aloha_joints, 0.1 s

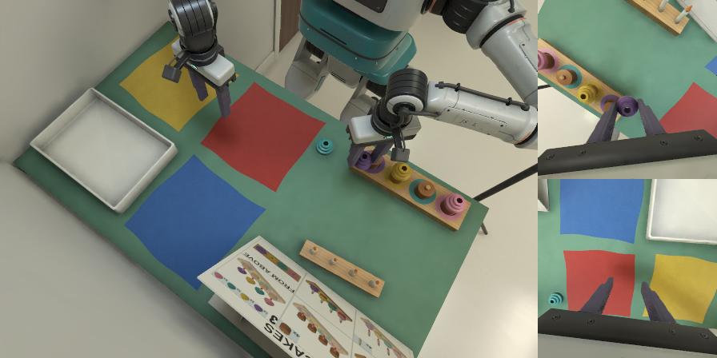R joints 98 27 -89 92 -83 94 -115, 476 -105 915, 0 0 -100, 0 -100 0, 64. L joints 87 64 -80 129 93 -96 115, 348 251 877, 0 0 -100, 77 -64 0, 47. Torso joints 284. Base. Camera 749 289 1590, -28 -23 -93, -64 77 0
[1.514, 1.126, -1.404, 2.251, 1.623, -1.672, 1.999, 0.37, 1.713, 0.478, -1.556, 1.605, -1.444, 1.649, -2.009, 0.50, 0.284, 0.000, 0.000, 0.000]

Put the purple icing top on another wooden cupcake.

[1.497, 1.205, -1.397, 2.351, 1.628, -1.670, 2.020, 0.31, 1.713, 0.478, -1.557, 1.606, -1.444, 1.649, -2.009, 0.50, 0.284, 0.000, 0.000, 0.000]
